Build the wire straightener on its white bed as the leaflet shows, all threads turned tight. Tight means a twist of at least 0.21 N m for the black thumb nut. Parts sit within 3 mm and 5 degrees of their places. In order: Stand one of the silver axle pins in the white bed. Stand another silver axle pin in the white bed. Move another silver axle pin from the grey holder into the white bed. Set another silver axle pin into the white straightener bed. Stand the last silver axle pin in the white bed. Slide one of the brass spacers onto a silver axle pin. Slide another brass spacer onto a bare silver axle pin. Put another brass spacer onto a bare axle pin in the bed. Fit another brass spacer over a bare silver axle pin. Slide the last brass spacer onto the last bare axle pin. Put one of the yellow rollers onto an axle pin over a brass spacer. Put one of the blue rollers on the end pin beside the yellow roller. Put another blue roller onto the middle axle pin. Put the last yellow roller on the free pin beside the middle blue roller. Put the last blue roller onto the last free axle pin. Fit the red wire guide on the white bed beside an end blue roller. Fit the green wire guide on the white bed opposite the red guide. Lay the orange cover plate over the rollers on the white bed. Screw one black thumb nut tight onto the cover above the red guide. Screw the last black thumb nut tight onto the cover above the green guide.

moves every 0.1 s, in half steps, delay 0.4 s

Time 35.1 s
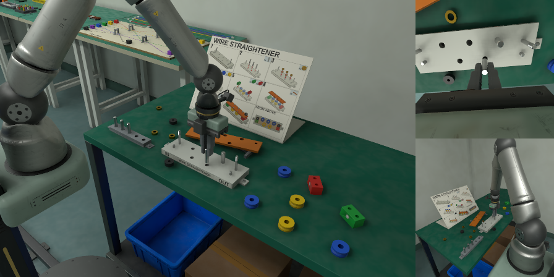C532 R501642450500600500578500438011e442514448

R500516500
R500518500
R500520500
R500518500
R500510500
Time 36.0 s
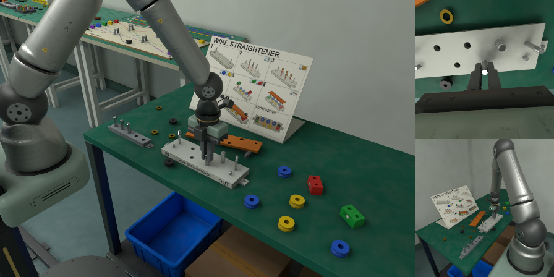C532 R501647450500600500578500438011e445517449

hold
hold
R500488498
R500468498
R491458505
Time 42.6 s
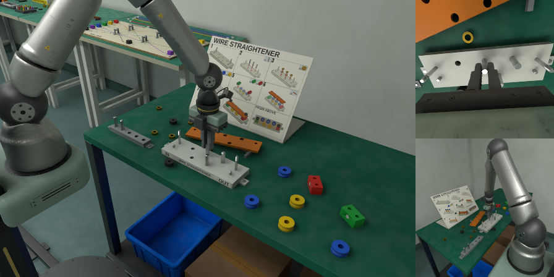C532 R501646463500600500578500438011e443518457

R500500500500500500517
hold
hold
hold
R500488500
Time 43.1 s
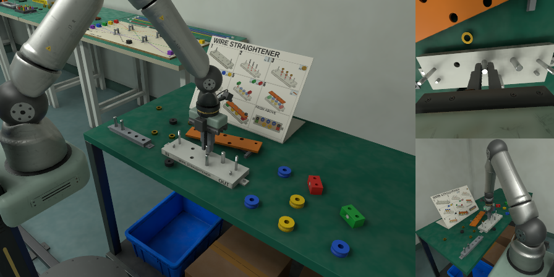C532 R501647463500600500578500438011e444518457

R498464502
R483450510
R456452524
R430462538
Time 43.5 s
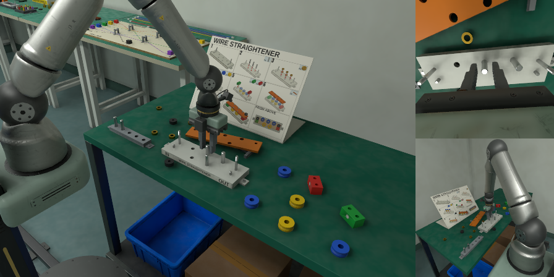C532 R501646463500600500578500438028e443518457

R413478546
R407492549
R405498551
R405498551
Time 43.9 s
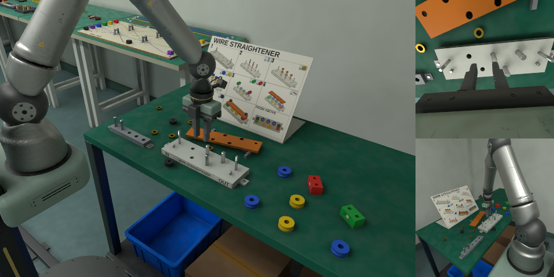C532 R495637466500600500578500438028e436513456

R405500551
R407500551
R405500551
R405500551
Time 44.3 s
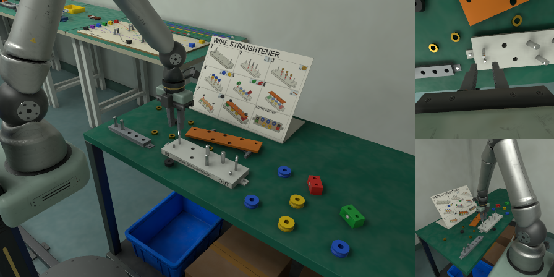C532 R471634479500600500578500438028e419505457

R407500551
R407504551
R407508549
R420526541
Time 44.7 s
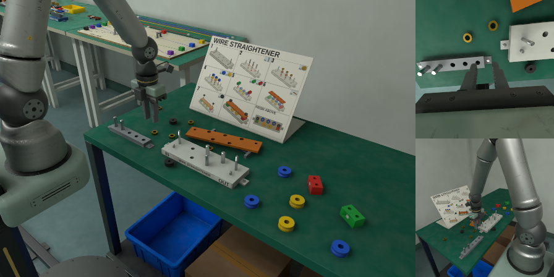C532 R452635489500600500578500438028e411503458

R445552529
R470560517
R489546507
R498526500
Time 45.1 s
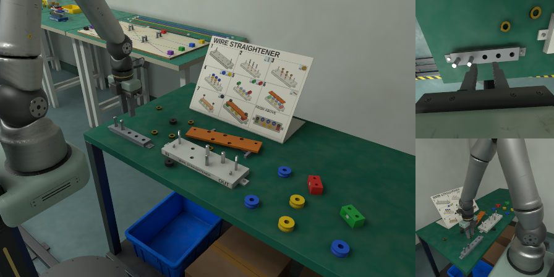C532 R430637501500600500578500438028e402502462

R500512500
hold
hold
hold
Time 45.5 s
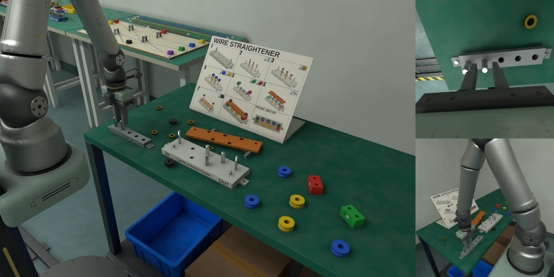C532 R426647503500600500578500438028e404506471

hold
R500500500500500500472
hold
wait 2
R500488500
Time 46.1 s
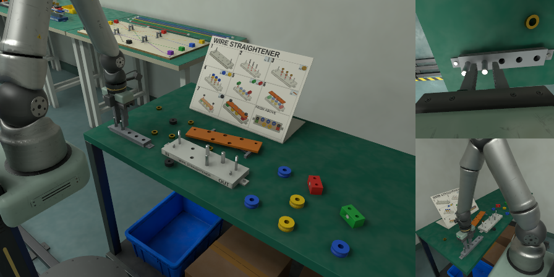C532 R426648503500600500578500438028e405507472

R500466500
R509456495
R524464484
R545476470
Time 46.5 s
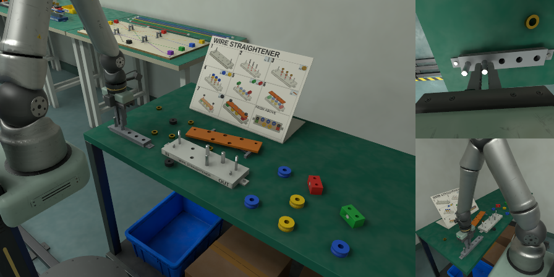C532 R426648503500600500578500438011e405507472

R567486454
R582492444
R586496440e531502487
R586498440
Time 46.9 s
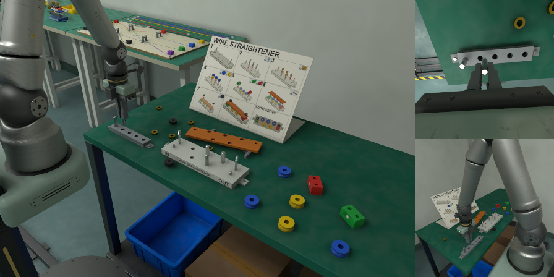C532 R431639499500600500578500438011e403503463

R586500442
R586500442
R584500440
R586498440
